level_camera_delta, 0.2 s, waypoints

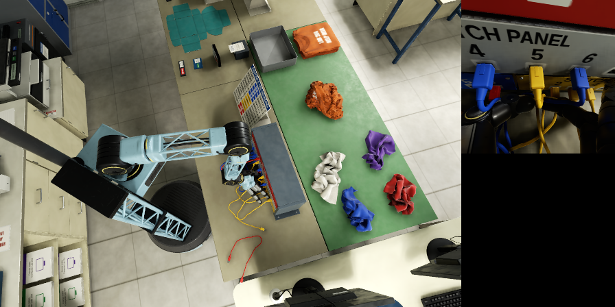R 109 1613 435, 69 72 6, 20 -10 -98, 7, tips 0 -17 157, 30 114 166, 0 13 159, -30 124 157. Camera 1659, -5 93 37, 100 5 0

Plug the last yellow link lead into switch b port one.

R499500500500500500516t500493501i500513489m500511501r500501499
